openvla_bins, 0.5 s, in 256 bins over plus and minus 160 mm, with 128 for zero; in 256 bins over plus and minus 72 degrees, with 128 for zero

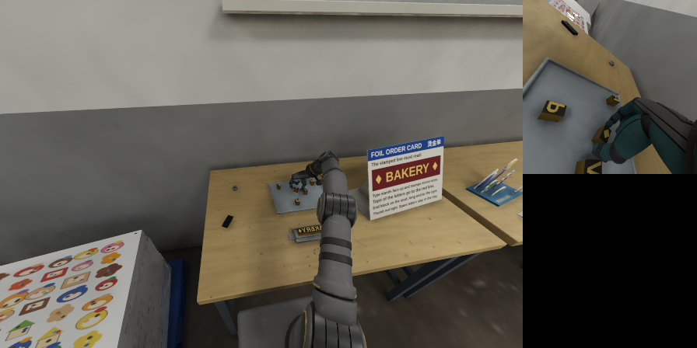R 174 70 861, -1 78 63, -91 -26 31, 19, tips 13 17 104, 13 61 106, 6 36 62. Base. Camera 626, 0 -78 -63

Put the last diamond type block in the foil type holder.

128 129 128 128 128 128 38 128 131 128 128 122 128 128 128 128 128 128 128
